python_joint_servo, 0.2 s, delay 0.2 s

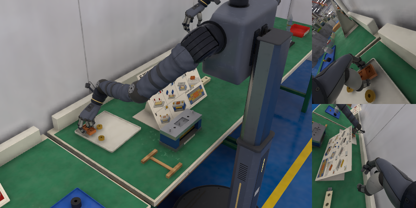R joints 45 79 -45 103 108 -64 -45, 470 -352 349, 0 1 -100, 49 87 1, 39, tips 15 20 124, 24 74 126, 6 74 125, -10 40 66, -22 39 60. L joints 39 16 -41 43 0 -82 109, 590 350 33, 0 1 -100, -6 -100 -1, 34, tips 15 -23 124, 24 -71 125, 7 -71 125, -10 -43 56, -22 -42 51. Torso joints 880. Base. Camera -527 1209 1115, 52 -64 -57, -78 -63 0
right.servo_j([0.783, 1.376, -0.789, 1.803, 1.891, -1.114, -0.789])
right.gripper.move(0.039)
right.move_thumb(0.015, 0.020, 0.124)
right.move_index(0.024, 0.074, 0.126)
right.move_middle(0.006, 0.074, 0.125)
right.move_ring(-0.010, 0.040, 0.066)
right.move_little(-0.022, 0.039, 0.060)
left.servo_j([0.683, 0.277, -0.714, 0.750, -0.005, -1.425, 1.907])
left.gripper.move(0.034)
left.move_thumb(0.015, -0.023, 0.124)
left.move_index(0.024, -0.071, 0.125)
left.move_middle(0.007, -0.071, 0.125)
left.move_ring(-0.010, -0.043, 0.056)
left.move_little(-0.022, -0.042, 0.051)
torso.move(0.880)
base.move(0.000, 0.000, 0.000)

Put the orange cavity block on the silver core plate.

right.servo_j([0.782, 1.376, -0.790, 1.801, 1.892, -1.114, -0.792])
right.move_little(-0.021, 0.039, 0.060)
left.servo_j([0.662, 0.339, -0.683, 0.941, 0.018, -1.558, 1.865])
left.gripper.move(0.019)
left.move_thumb(0.018, -0.057, 0.112)
left.move_index(0.021, -0.053, 0.120)
left.move_middle(0.006, -0.053, 0.119)
